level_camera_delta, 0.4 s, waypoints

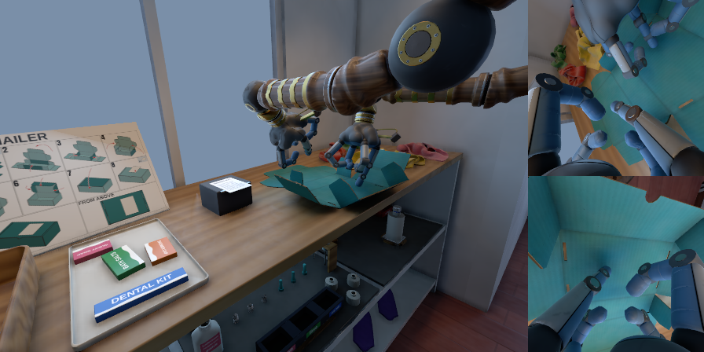R 278 264 770, -23 96 -18, -97 -21 11, 40, tips 0 -26 189, 34 0 132, 0 34 132, -34 0 132. L 139 177 821, 55 67 50, 55 17 -82, 14, tips 0 0 178, 34 0 132, 0 -34 132, -35 0 132. Base. Camera 305, -2 30 95, 100 6 0

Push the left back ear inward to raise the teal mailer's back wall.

R501505477486519489475t500525490i500500500m500500500r501500501 L486565534501499501501t500500500i500500500m500500500r500500500 B500500500
